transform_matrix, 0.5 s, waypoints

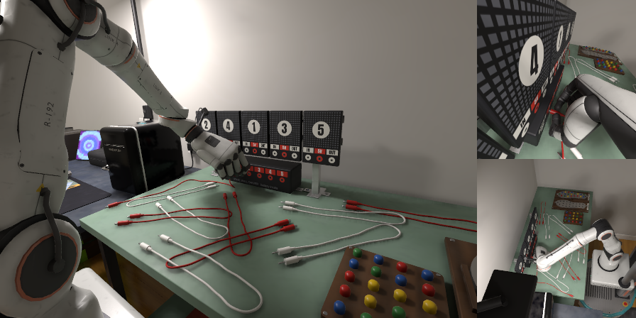R 651 89 817, 44 -1 -90, -2 -100 0, 0, tips 22 51 155, 26 81 157, 9 64 89, -14 61 79, -31 59 72. Base. Camera 47 -379 1097, 77 58 -28, 59 -81 -6
matrix: 0.897 -0.023 0.441 0.651 -0.022 -1.000 -0.009 0.089 0.442 -0.002 -0.897 0.817; gripper: 0.000; thumb: 0.022 0.051 0.155; index: 0.026 0.081 0.157; middle: 0.009 0.064 0.089; ring: -0.014 0.061 0.079; little: -0.031 0.059 0.072
base: 0.000 0.000 0.000

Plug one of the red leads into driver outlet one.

matrix: 0.898 -0.009 0.440 0.646 -0.009 -1.000 -0.001 0.090 0.440 -0.003 -0.898 0.810; gripper: 0.003; thumb: 0.022 0.049 0.155; index: 0.025 0.084 0.156; middle: 0.009 0.063 0.097; ring: -0.014 0.058 0.088; little: -0.030 0.056 0.080
